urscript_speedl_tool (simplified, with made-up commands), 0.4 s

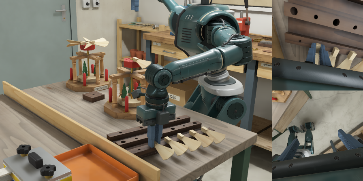R -7 140 1840, 0 100 0, -17 0 99, 110. L 58 462 888, -3 100 2, 86 2 51, 12. Base. Camera 500, 0 32 95, 100 -1 0

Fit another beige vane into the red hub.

right: speedl(in_tool([0.000, 0.000, 0.000, 0.00, 0.00, 0.00]), a=5)
right: rq_move(0)
left: speedl(in_tool([0.000, 0.000, -0.027, 0.00, 0.00, 0.00]), a=5)
left: rq_move(255)
set_base([0.000, 0.000, 0.000])
